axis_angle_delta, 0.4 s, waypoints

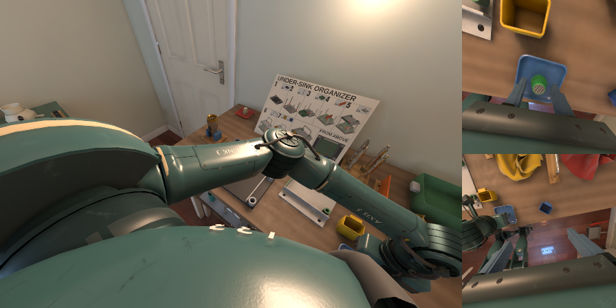R 320 -359 297, 0 0 -100, 0 -100 0, 110. L 350 -186 42, -1 -1 -100, -3 -100 1, 48. Base. Head 38 47. Camera 92 49 544, 54 42 -73, 62 -79 0

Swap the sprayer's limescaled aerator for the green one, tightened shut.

left position: 0.0 0.0 0.0; gripper: 0.0
base: 0.0 0.0 0.0
